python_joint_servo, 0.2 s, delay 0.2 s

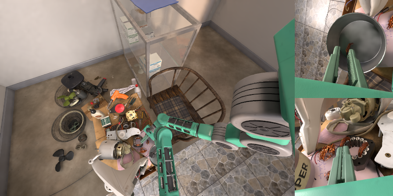R joints 4 -43 30 68 106 -76 81, 269 -36 34, 37 88 -31, 92 -39 0, 0. L joints -66 -33 63 53 62 -147 -6, 105 -21 89, -24 42 -87, 70 -55 -46, 18. Torso joints 188. Base. Camera 223 -56 858, 16 -38 -91, -92 -39 0
right.servo_j([0.064, -0.746, 0.531, 1.183, 1.853, -1.324, 1.411])
right.gripper.move(0.000)
left.servo_j([-1.144, -0.578, 1.104, 0.923, 1.076, -2.558, -0.106])
left.gripper.move(0.018)
torso.move(0.188)
base.move(0.000, 0.000, 0.000)

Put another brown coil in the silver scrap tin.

right.servo_j([0.063, -0.740, 0.527, 1.176, 1.855, -1.321, 1.405])
left.servo_j([-0.931, -0.520, 1.109, 0.894, 0.993, -2.628, -0.472])
torso.move(0.190)
